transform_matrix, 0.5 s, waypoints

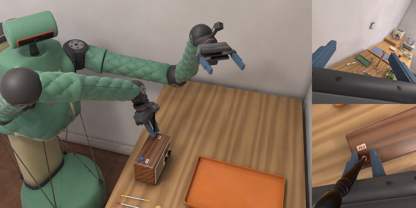R 676 6 143, 43 -1 -90, -1 -100 1, 25. L 937 33 536, 72 -69 -7, -68 -73 7, 110. Base. Camera 1190 -929 1171, -37 68 -63, 88 47 0
right matrix: 0.901 -0.012 0.434 0.676 -0.007 -1.000 -0.013 0.006 0.434 0.009 -0.901 0.143; gripper: 0.025
left matrix: 0.102 -0.682 0.724 0.937 0.003 -0.727 -0.686 0.033 0.995 0.072 -0.072 0.536; gripper: 0.110
base: 0.000 0.000 0.000

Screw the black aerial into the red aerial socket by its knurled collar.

right matrix: 0.597 0.748 0.289 0.676 0.675 -0.663 0.324 0.006 0.434 0.002 -0.901 0.144
left matrix: 0.103 -0.682 0.724 0.937 0.003 -0.727 -0.686 0.032 0.995 0.073 -0.073 0.536
